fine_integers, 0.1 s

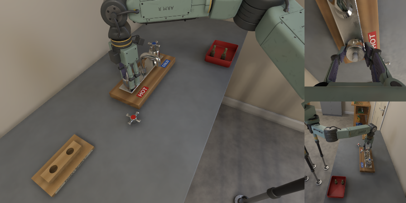R 800 -18 833, 0 0 -100, -99 14 0, 51. Base. Camera 445 286 1243, 40 -50 -77, -80 -60 -3
79965,-1838,83294,-20564,23732,-36,5054,0,0,0

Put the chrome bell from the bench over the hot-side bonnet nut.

79965,-1838,83294,-20574,23733,-51,6374,-7,1,-4
